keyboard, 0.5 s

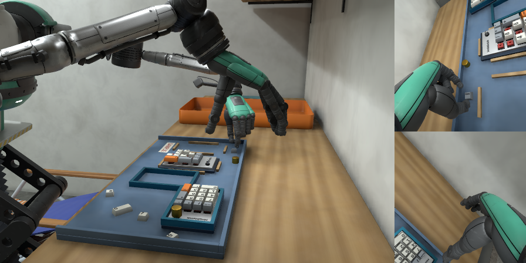R 81 152 580, 0 100 0, 100 0 5, 96, tips 15 -12 123, 21 106 124, 4 106 125, -13 107 122, -28 104 102. L 109 299 976, 0 100 0, -28 0 96, 16, tips 14 -25 124, 15 -68 126, 6 -43 74, -10 -41 66, -21 -39 60. Base. Camera 347, 0 27 96, 100 1 0

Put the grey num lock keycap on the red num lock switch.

L> f17 x4 thumb 1 -4 0 index 0 4 0
